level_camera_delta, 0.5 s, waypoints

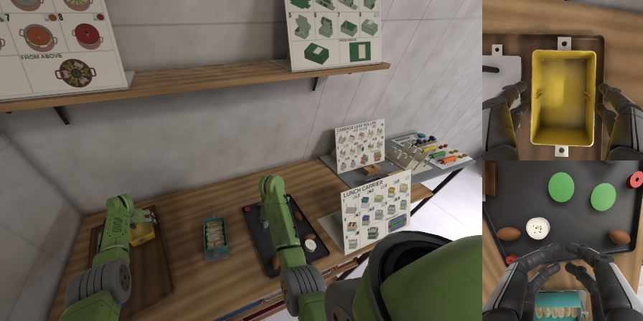R 111 740 435, 0 100 0, 19 0 -98, 7, tips 18 -11 147, 18 11 147, -18 11 147, -18 -12 146. L -487 791 457, -17 95 26, 87 3 49, 113, tips 18 65 147, 18 -65 147, -18 -64 147, -18 65 147. Base. Camera 1691, 0 65 76, 100 0 0

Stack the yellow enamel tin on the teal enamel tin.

R500500500500500500499t500501500i500500500m500501499r500500500 L500511500500500501499t500500500i500500500m500500500r500500500 B500500500
